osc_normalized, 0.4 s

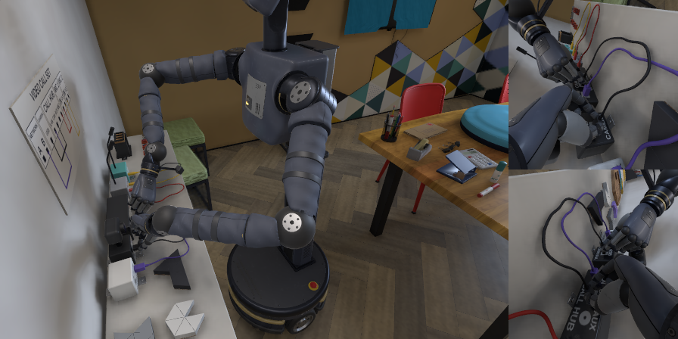R 559 -18 43, 60 -4 -80, 9 100 2, 2, tips 15 36 124, 16 61 126, 7 45 63, -10 43 56, -22 42 51. L 572 120 43, 56 -10 -82, 13 99 -3, 2, tips 18 -36 124, 17 -60 126, 7 -45 63, -10 -43 56, -22 -42 51. Base. Camera 523 799 710, -37 -74 -57, -89 46 -2

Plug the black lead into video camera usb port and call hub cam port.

[-0.059, 0.022, 0.016, 0.000, 0.000, 0.000, 0.91, -0.007, -0.218, 0.100, -0.042, 0.233, 0.114, 0.000, 0.000, 0.000, 0.000, 0.000, 0.000, 0.000, 0.000, 0.000, -0.060, 0.001, 0.025, 0.000, 0.000, 0.000, 0.91, -0.005, 0.215, 0.101, -0.039, -0.234, 0.115, 0.000, 0.000, 0.000, 0.000, 0.000, 0.000, 0.000, 0.000, 0.000, 0.000, 0.000, 0.000]
